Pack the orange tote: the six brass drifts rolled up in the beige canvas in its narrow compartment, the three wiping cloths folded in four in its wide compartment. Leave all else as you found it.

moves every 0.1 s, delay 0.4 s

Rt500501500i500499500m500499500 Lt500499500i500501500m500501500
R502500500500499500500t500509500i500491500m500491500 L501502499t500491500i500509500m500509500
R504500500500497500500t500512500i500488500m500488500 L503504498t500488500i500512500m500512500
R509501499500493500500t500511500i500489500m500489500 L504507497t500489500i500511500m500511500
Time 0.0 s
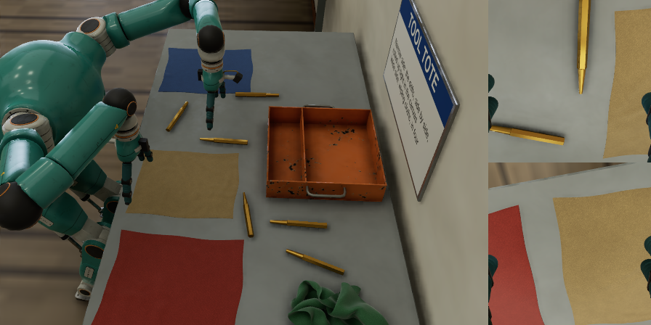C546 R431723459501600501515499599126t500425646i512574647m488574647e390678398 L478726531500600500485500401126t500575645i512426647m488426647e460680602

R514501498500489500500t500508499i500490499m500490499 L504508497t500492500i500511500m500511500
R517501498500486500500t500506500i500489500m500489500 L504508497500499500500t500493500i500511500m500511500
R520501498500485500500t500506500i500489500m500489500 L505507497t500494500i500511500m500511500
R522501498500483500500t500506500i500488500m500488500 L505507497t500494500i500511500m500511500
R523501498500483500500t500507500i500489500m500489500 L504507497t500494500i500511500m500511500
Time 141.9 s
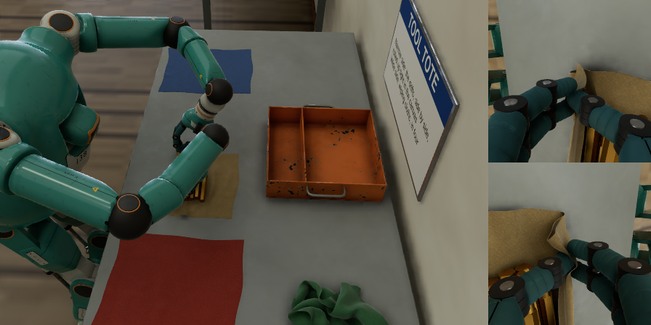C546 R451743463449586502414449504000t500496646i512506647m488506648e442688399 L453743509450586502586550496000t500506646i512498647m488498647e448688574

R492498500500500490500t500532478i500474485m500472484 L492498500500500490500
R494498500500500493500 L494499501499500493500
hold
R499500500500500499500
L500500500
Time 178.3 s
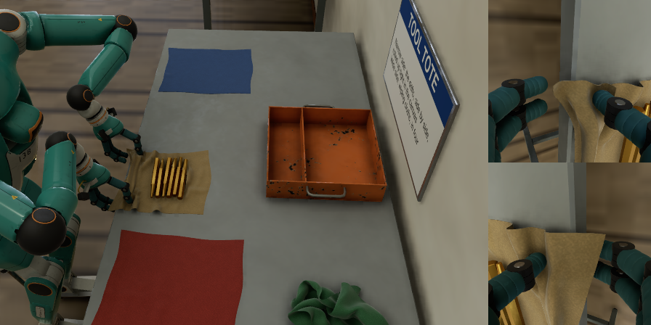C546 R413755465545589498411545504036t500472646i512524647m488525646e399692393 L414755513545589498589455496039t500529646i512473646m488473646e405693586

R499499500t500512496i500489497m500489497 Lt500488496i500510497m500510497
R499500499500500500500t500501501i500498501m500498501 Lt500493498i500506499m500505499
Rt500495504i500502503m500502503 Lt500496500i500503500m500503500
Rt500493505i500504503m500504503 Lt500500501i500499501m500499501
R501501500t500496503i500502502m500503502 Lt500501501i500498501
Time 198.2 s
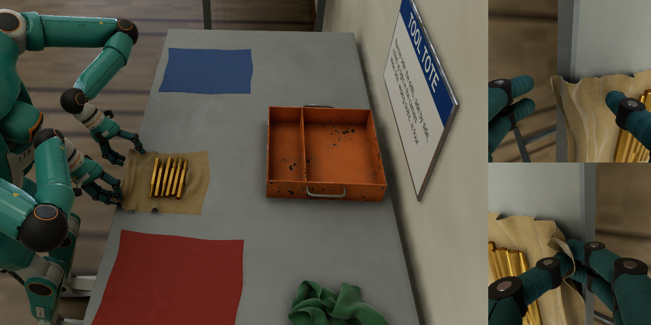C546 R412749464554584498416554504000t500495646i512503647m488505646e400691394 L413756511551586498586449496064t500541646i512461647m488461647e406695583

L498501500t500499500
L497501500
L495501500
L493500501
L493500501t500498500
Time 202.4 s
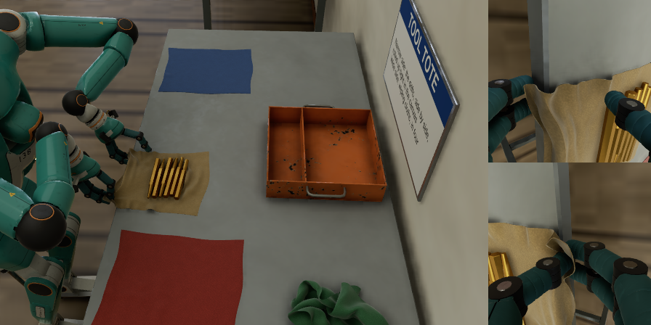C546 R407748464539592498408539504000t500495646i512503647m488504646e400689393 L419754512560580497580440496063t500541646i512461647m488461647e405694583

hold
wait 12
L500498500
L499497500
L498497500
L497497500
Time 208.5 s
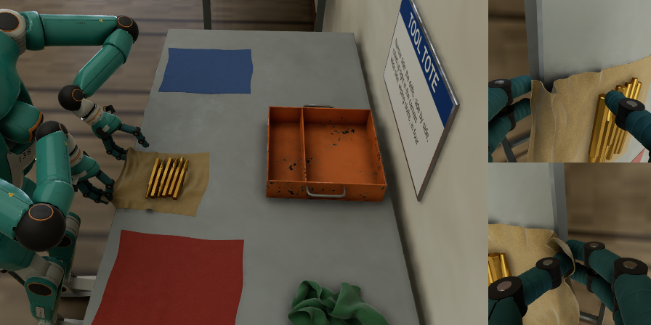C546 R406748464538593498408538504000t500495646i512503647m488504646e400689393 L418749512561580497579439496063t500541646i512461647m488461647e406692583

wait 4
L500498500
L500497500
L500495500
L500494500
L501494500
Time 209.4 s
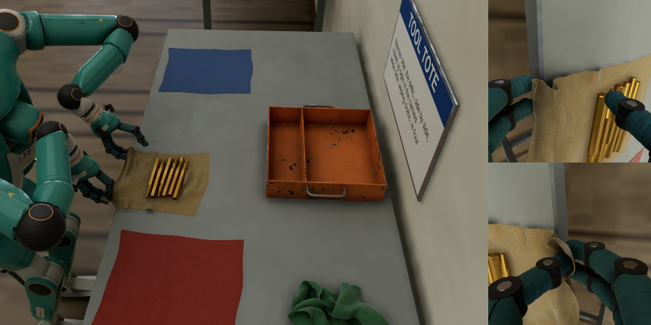C546 R406748464538593498408538504000t500495646i512503647m488504646e400689393 L417748512560580497580439496063t500541646i512461647m488461647e406692583

L501494500
L500493500
L500494500
L500496500
L500497500
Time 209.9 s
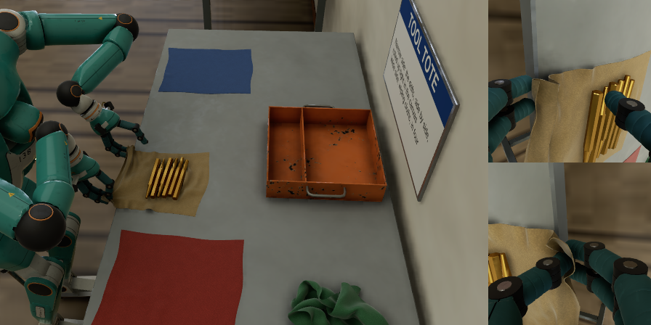C546 R406748464538593498408538504000t500495646i512503647m488504646e400689393 L417746512560580497580439496063t500541646i512461647m488461647e407690583

hold
hold
hold
hold
hold
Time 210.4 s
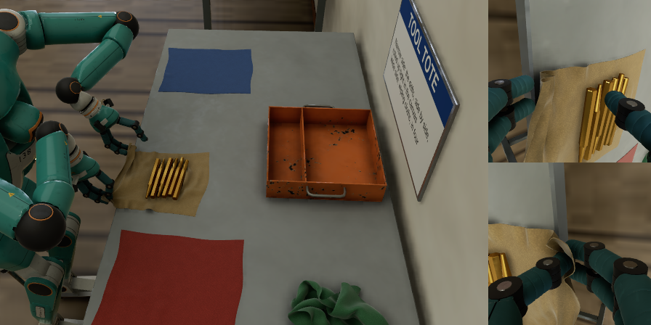C546 R406748464538593498408538504000t500495646i512503647m488504646e400689393 L417743512560580497580439496063t500541646i512461647m488461647e407689583

L500501500t500492500i500508500m500508500
L499502500500500501500t500488500i500512500m500512500
L498502500t500488500i500512500m500512500
L498502500t500488500i500512500m500512500
L498502500t500494500i500505500m500505500
L498502500500500501500t500491497i500507498m500507498
L498503500t500497500i500504500m500504500
L498503500t500496500i500505500m500505500
L498502500
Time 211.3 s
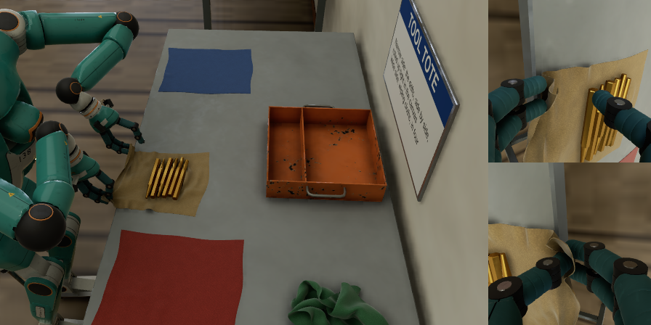C546 R406748464538593498408538504000t500495646i512503647m488504646e400689393 L417744512560580497580440496041t500529646i512472647m488472647e407689583

L498502500t500489496i500509497m500509497
L498502500500500501500t500499500i500501500m500502500
L498502500t500493497i500506498m500506498
L498502500t500504502i500497501m500497501
L498502500i500498501
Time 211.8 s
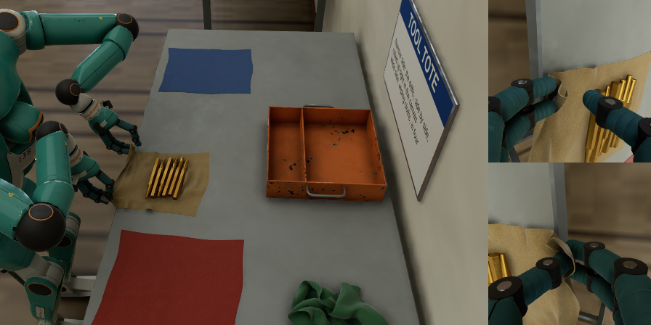C546 R406748464538593498408538504000t500495646i512503647m488504646e400689393 L416745512559581497581441496024t500521645i512480647m488480647e407690583

L497502500
L497502500500500501500e501498498
hold
L499501500
hold
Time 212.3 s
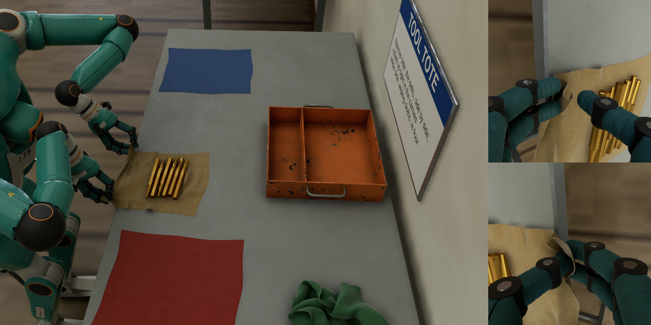C546 R406748464538593498408538504000t500495646i512503647m488504646e400689393 L415747512558581497581442496016t500517644i512483646m488484646e406691583

hold
hold
hold
L500500499t500498500i500502500m500501500
L499500499t500496500i500504500m500504500
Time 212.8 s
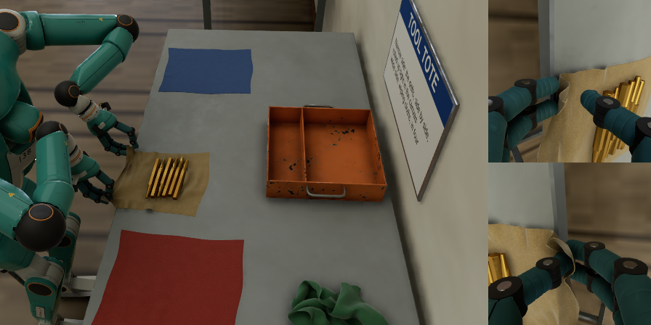C546 R406748464538593498408538504000t500495646i512503647m488504646e400689393 L414747512558582497582442496019t500518645i512483646m488482646e407691583

L498501499500500501500t500496500i500504500
L498502499t500496500i500505500m500504500
L498502498t500496500i500505500m500504500
L497502499t500496500i500505500m500504500
L497502500t500496500i500505500m500504500
L497502500t500496500i500505500m500504500
L497502500t500496500i500505500m500504500
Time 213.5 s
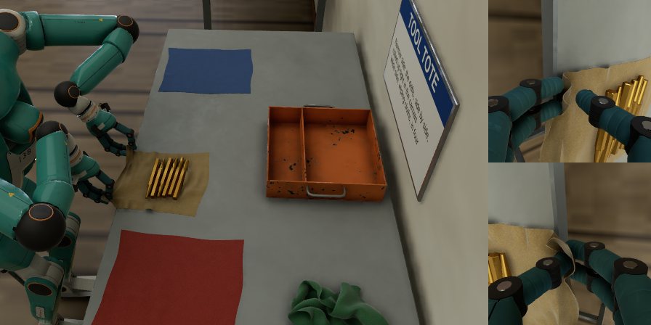C546 R406748464538593498408538504000t500495646i512503647m488504646e400689393 L413748511557582497582443496010t500514645i512487646m488486646e407691582

L497501500t500496500i500505500m500504500
L498501500t500496500i500505500m500504500
L499501500500500501500t500496500i500505500m500504500
Lt500495500m500504500
Lm500505500
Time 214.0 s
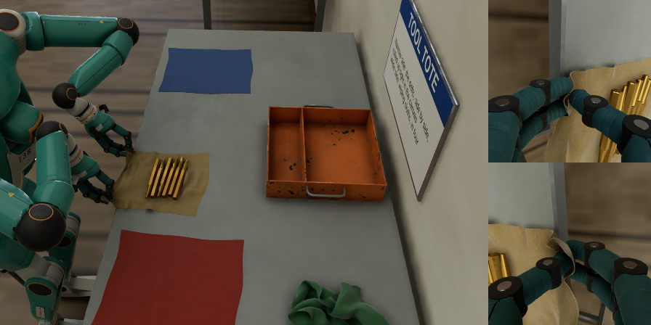C546 R406748464538593498408538504000t500495646i512503647m488504646e400689393 L412749511557582497582443496000t500508645i512494647m488492646e407693581

Lt500498499m500506500
Lt500486493i500512494m500510495
Lt500475485i500521489m500519489
Lt500467477i500527483m500525484
Lt500468478i500525484
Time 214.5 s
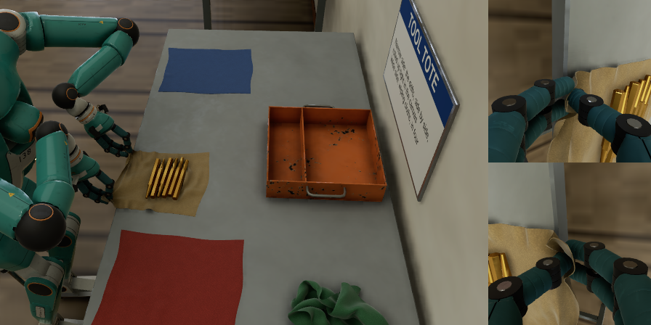C546 R406748464538593498408538504000t500495646i512503647m488504646e400689393 L412749511556583497583444496000t500506647i512496648m488494648e407693581

Li500524485
Lt500470479
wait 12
R501497500500500502500 L501497500500500503500
R503494499501500503500 L502493500501500506500
R505492499501500504500 L504491500501500508500
R507492499500500505500 L504490500500500509500
R508491500500500506500 L505490500500500510500
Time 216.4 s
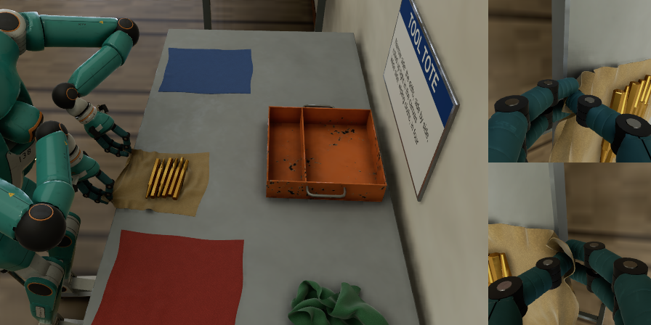C546 R406748464538593498408538504000t500495646i512503647m488504646e400689393 L412749511556583497583444496000t500504645i512500647m488496647e407693581

R508491500500500506500 L506491501501500510500
R508492499500500505500 L507491500501500510500
R509492499500500505500 L507491500500500510500
R509492500500500506500 L507492500500500510500
R509493500500500506500 L508492500500500509500
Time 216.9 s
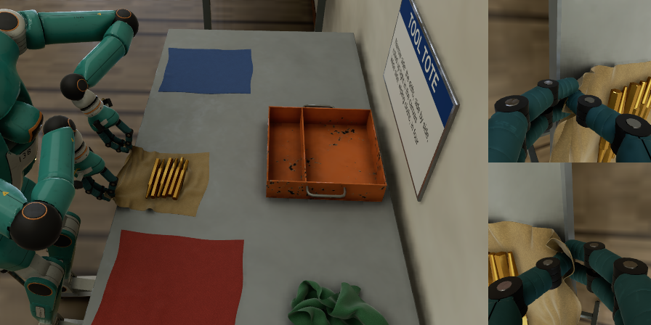C546 R409744464530595499405530504000t500495646i512503647m488504646e400685391 L413745511543590498590457496000t500504645i512500647m488496647e407687584

R509494499500500505500 L508492500500500509500
R509494499500500504500 L508493500501500509500e501490501
R507495500500500504500 L507494500501500508500
R505497500500500503500 L505496500500500506500
R503498500 L503498500
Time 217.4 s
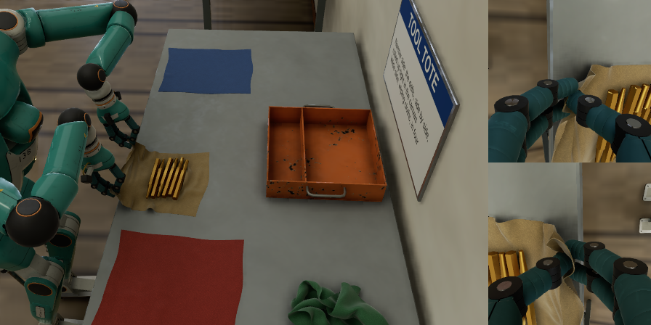C546 R413740464520598499402520504000t500495646i512503647m488504646e400681390 L416741511526596499596474496000t500504645i512499647m488496647e406682587

R501499500 L501499501500500501500
R500500500 L500500500
hold
hold
hold
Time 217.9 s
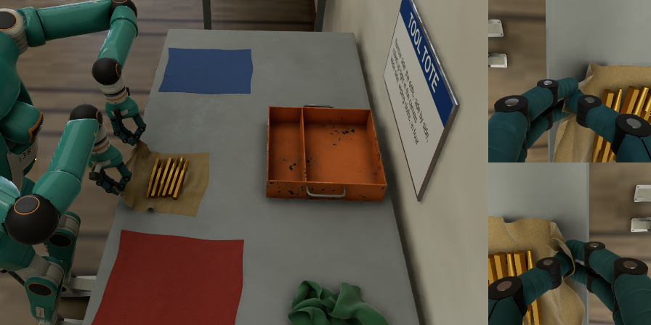C546 R416738464514599499401514504000t500495646i512503647m488504646e400679390 L419738511514599499599486496000t500504645i512499647m488496647e407679586

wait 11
B503500500
B513500500
B528500500
B543500500
B552500500
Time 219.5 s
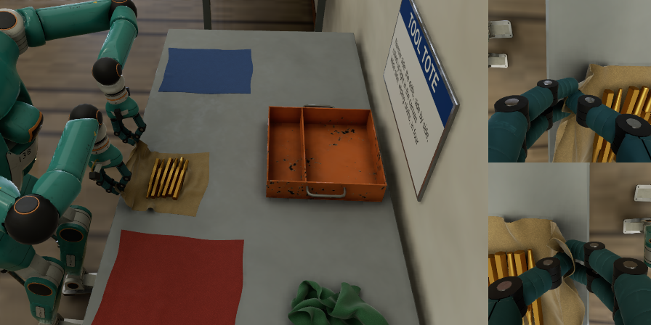C546 R416738464514599499401514504000t500495646i512503647m488504646e400679390 L419738511514599499599486496000t500504645i512499647m488496647e407679586

B555500499
B550500499
B539500500
B523500500
hold
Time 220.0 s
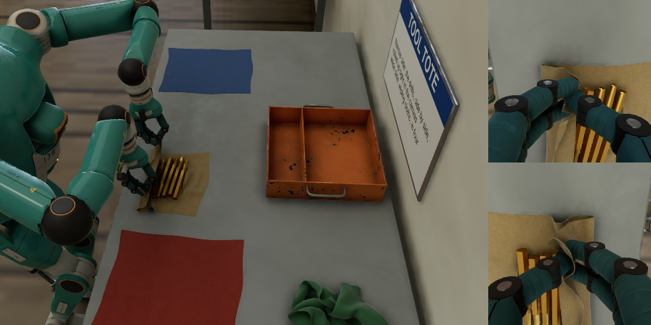C546 R436738463514599499401514504000t500495646i512503647m488504646e416679390 L439738511514599499599486496000t500504645i512499647m488496647e423679586

hold
hold
hold
hold
hold
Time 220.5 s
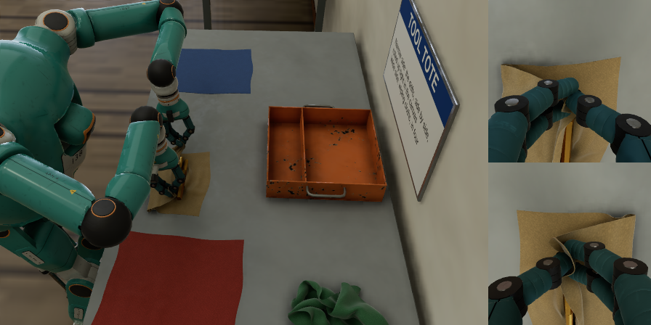C546 R450738462514599499401514504000t500495646i512503647m488504646e434679389 L454738510514599499599486496000t500503645i512500647m488496647e441679585

hold
hold
hold
hold
Lm500524486
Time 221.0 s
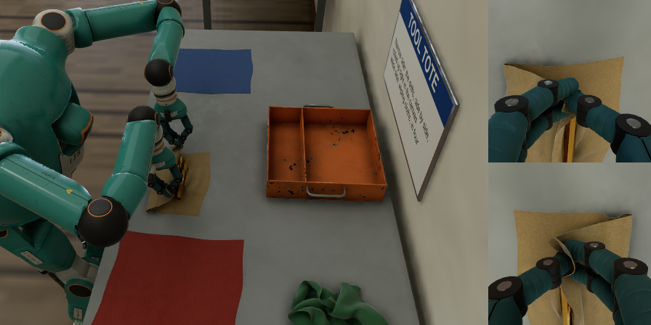C546 R449738462514599499401514504000t500495646i512503647m488504646e433679389 L453738510514599499599486496000t500503645i512500647m488496647e440679585

hold
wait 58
R502501500500500504500 L502501500500500504500
R504503499500500508500 L504503501500500508500
R505504499501500510500 L505504500500500510500
R505504499501500511500 L505504500501500511500
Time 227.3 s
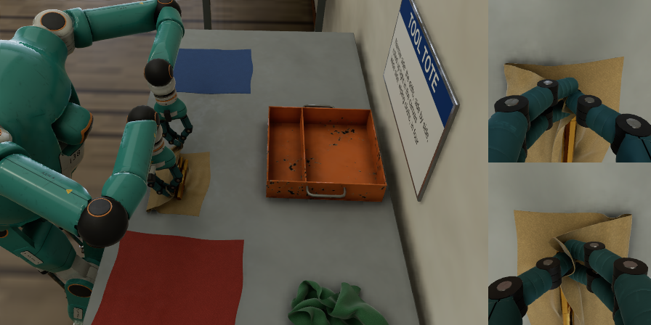C546 R449738462514599499401514504000t500495646i512503647m488504646e433679389 L453738510514599499599486496000t500503645i512499647m488496647e440679585

R505503499501500512500 L505504500501500512500
R505504499501500512500 L505504501501500512500
R506504499500500512500 L505505501501500512500
R506505499500500512500 L505505501500500512500
R505505499500500512500 L505506500500500512500
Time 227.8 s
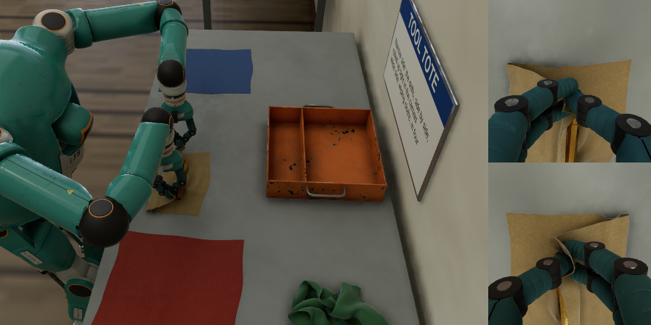C546 R451739462500600500400501504000t500495646i512503647m488504646e433680389 L454739510500600500600500496000t500503645i512499647m488496647e441680584

R504505499501500512500 L505506500501500512500
R505505499501500512500 L505506500501500512500
R505506499500500512500 L505506501501500512500
R504506499500500512500 L505506501500500512500
R504506500500500512500 L504506500500500511500
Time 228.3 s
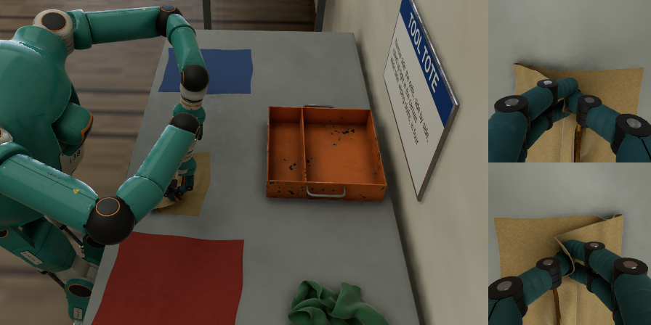C546 R453742462478598501403478504000t500495646i512503647m488504646e435683393 L456742510478597500597522496000t500504645i512499647m488496647e442683580

R505506500500500512500 L504506500501500511500
R505506499500500511500 L504506500501501511500
R504505499500500509500 L504506500500501510500
R503504500500500508500 L503505500500500508500e503500488
hold
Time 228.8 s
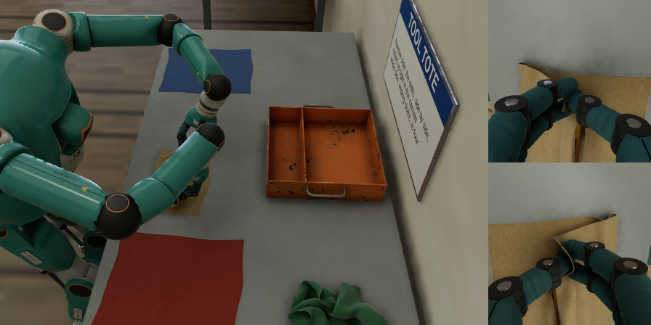C546 R455745461456590502410456503000t500495646i512503647m488504646e437688399 L458745511457590501590543497000t500503645i512499647m488496647e444687573

L501500500500500501500
hold
hold
hold
R502501499 L502501500501500500500
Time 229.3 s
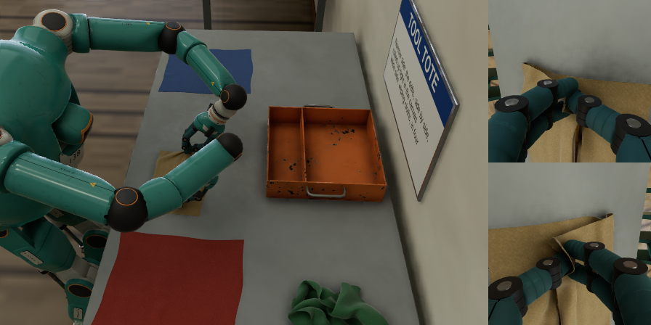C546 R456747461443582502418443503000t500495646i512503647m488504646e439691406 L459747511443582502582557496000t500503645i512499647m488496647e446689567

R504502499 L503502500
R504503500 L504503500
R504503500 L504503500
R504503500m500477487 L504502500
R504502499 L504502500
R503502499
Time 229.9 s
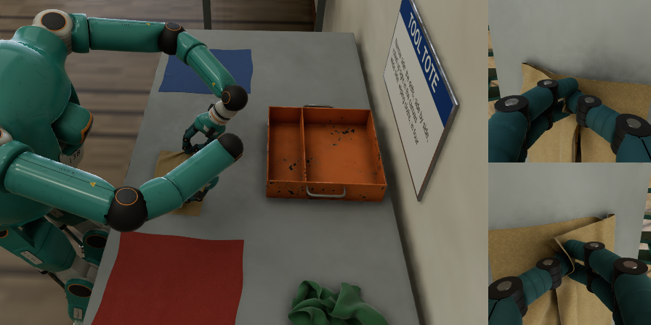C546 R457747461443582502418443503000t500495646i512503647m488504646e439691406 L460748511443582502582557497000t500503645i512499647m488496647e446689566

hold
hold
R500500500
Rt500530479i500475485 Lt500471480
Rt500521486i500484490m500486491 Lt500480487i500515490m500515491
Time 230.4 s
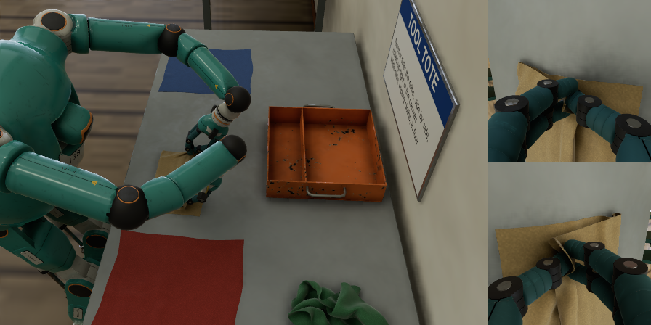C546 R459748461443582502418443503000t500495646i512503647m488504646e439692408 L462749511443582502582557497000t500503645i512499647m488496647e446689564

R501499500t500501496i500502497m500502498 L501499500t500500496i500496497m500499497
R502498500t500487499i500514499m500513500 L502498500t500515500i500485499m500487500
R503497500t500484500i500516500m500515501 L503497499t500518501i500481501m500485501
R504497500t500484501i500516501m500514501e502493502 L504497499t500518503i500481502m500486502
R505497500t500493501i500507501m500506501e503491503 L505497500t500507501i500491501m500494501
R506497500t500499501i500502501e503491504 L506497500t500501500i500498500m500499500
R507498500i500499500m500499500e503493505 L507497500i500502500e502493494
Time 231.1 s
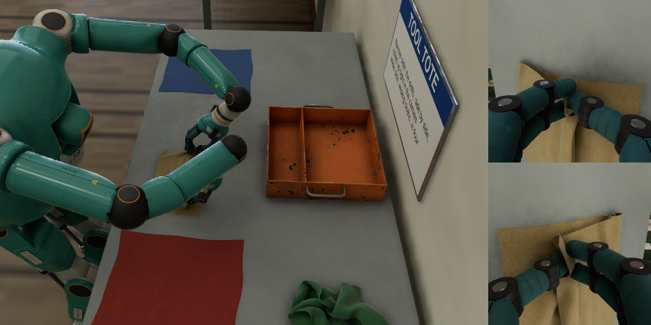C546 R459748461443582502418443503000t500492644i512507645m488508645e440691408 L462748511443582502582557497000t500506643i512495645m488492645e446689564

R508497500e502495506 L508497499e503491493
R508497499e502497506 L508497499t500499500e502492493
R507496500e502497506 L507496500e502495494
R506495500 L506495500e501496495
R504496500 L504497500
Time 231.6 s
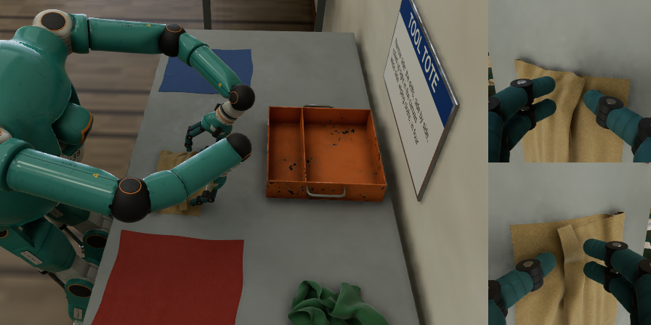C546 R462747461443582502418443503024t500479646i512520647m488520647e441688410 L465747510443582502582557497024t500521645i512480647m488480647e447687562

hold
hold
hold
R500498500500500499500t500496500i500504500m500504500 L501498500500500499500
R501495500500500497500t500487500i500512500m500512500 L502496499500500497500
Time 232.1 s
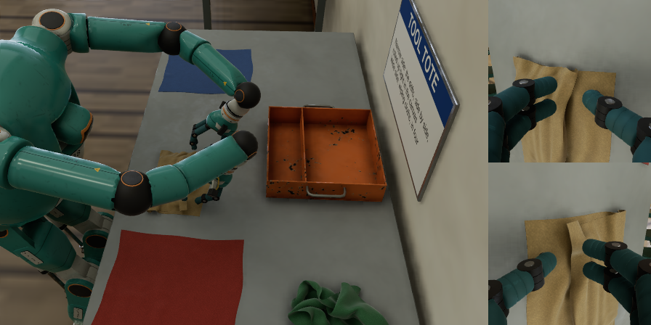C546 R466744461443582502418443503023t500480646i512519646m488519646e442686413 L468745510443582502582557497022t500520645i512481647m488481647e448685559

R501491501500500495500t500480500i500520500m500520500 L504493498499500495500
R500488502500500494500t500475500i500525500m500525500 L505492498499500494500
R499488504500500493500t500474500i500527500m500527500 L505493498499500493500
R497490505500501493500t500472500i500527500m500527500 L504494498498499493500
R496492507500501493500t500478500i500521500m500521500 L504495498497499493500
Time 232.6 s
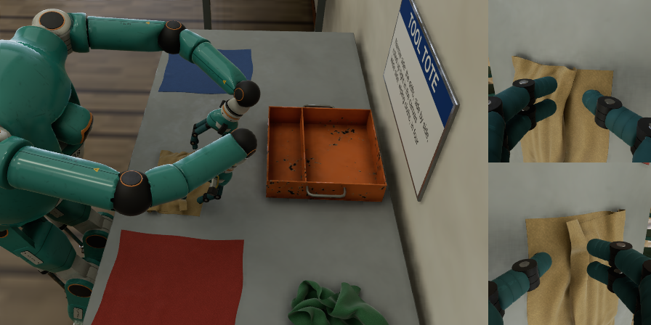C546 R466743461445584502416445503037t500472646i512526647m488526647e442685412 L469744510445584502584555497022t500520645i512481647m488481647e448684559

R496492507499500492500t500487499i500514499m500515499 L504496498496499494500
R495493508499500492500t500494499m500507499 L504497498496499494500
R494494510500500493500 L503498497495499494500
R493495511500500493500i500502500 L502499497495499495500
R492496511500500493500 L502501498494498495500
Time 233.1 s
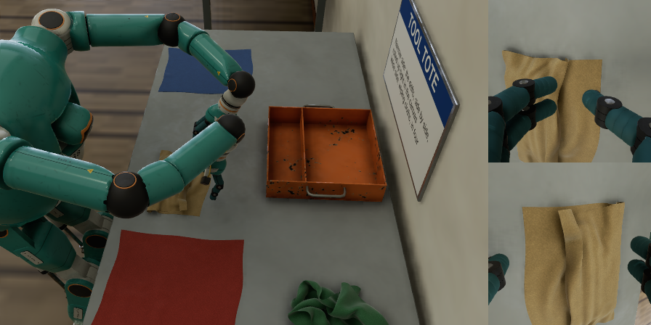C546 R465738463456590502411455504109t500435647i512562647m488562647e441681407 L472741509455589499589545496022t500520645i512481647m488481647e448680564

R492497511500500493500 L502502498494498495500
R491497511500500493500e500492499 L502502498494499495500
R492497511500500493500 L502501497494499495500
R492498511500500493500t500501500 L502501497493498495500
R492501511500500494500 L502502498493498495500
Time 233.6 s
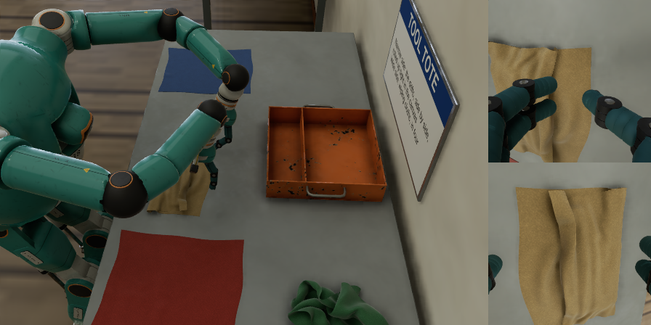C546 R462735469470595501405470504122t500429645i512569647m488569646e440678405 L474740507466593489594534494022t500520645i512481647m488481647e446680570

R493502511500500494500 L502501498494499495500
R493503511500500495500 L501501498494499495500
R493504511500500495500 L501502498494499496500
R493505511500500495500 L502502498494498496500
R494506511500500495500 L502501497493498495500
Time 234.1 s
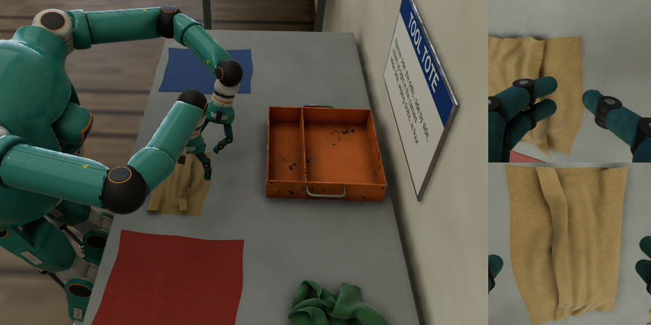C546 R458735475482598501402482504122t500430646i512569647m488569646e441675405 L475741506475594477597524493022t500520645i512481647m488481647e444681577

R494507511500500496500 L502502497493499495500
R494507510500500496500 L502502498494499495500
R493507510500500496500 L501502498494498495500
R493507510500500496500 L502501497494498495500
R494507511500500496500 L502502498494499495500
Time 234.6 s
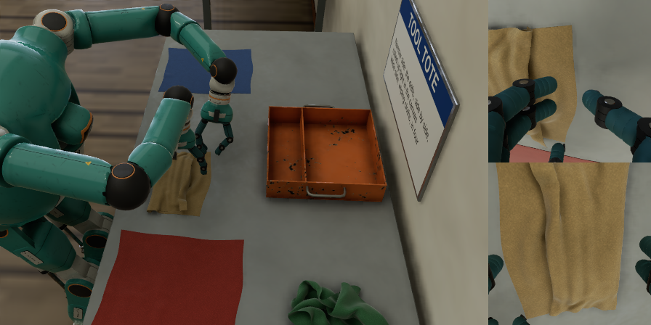C546 R454737481492600501400491504122t500430646i512569647m488569646e441676408 L476742504484593466599515493022t500520645i512481647m488481647e441683583

R494507510500500496500 L501502498494499496500
R495506509500500496500 L501501498495499496500
R496504507500500497500 L501500498496499497500
R497503505500500498500 L501501498497499498500
R497503503 L501502499497499498500
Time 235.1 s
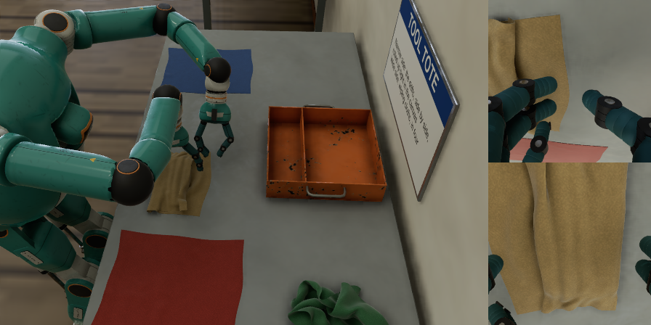C546 R451741487499600501400499504122t500430646i512569647m488569646e442677412 L477743502493589456600505495022t500520645i512481647m488481647e438686588

R499502502500500499500 L500501500
hold
hold
hold
R499501499 L500502498
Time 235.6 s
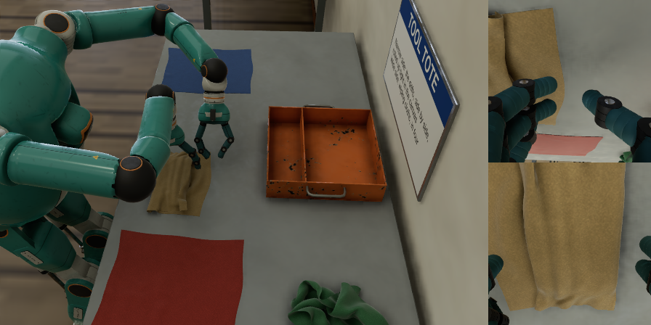C546 R449743489503600500400503504122t500430646i512569647m488569646e443678415 L478743501498587450600500496022t500520645i512481647m488481647e436687591

R499502498 L499504497
R500503497 L499505496
R500502497 L499506495
R500503498 L499506494
R500503498 L498506495
R500503498 L499506496
